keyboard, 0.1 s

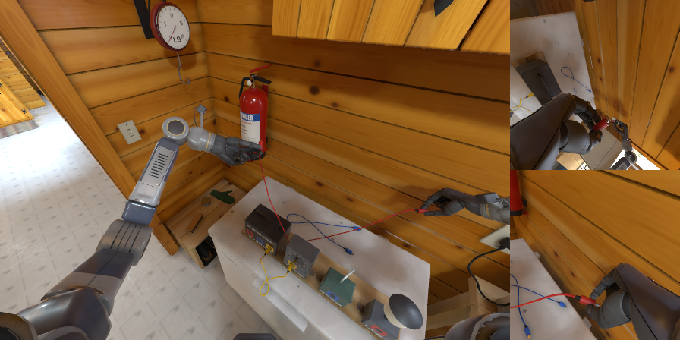R 582 503 353, -31 94 14, 20 -8 98, 1, tips 15 36 124, 16 59 126, 7 45 63, -10 43 56, -22 42 51. L 7 315 454, 97 -15 -20, -22 -89 -40, 7, tips 14 -43 123, 23 -67 125, 6 -64 125, -10 -43 56, -22 -42 51. Base. Head 0 42. Camera 828, 0 67 74, 100 0 0

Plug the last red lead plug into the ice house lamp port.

R> d2 r20 s10 i1 q1 x1 thumb 1 1 -1 index 1 -2 -1 L> a18 f3 w9 x7
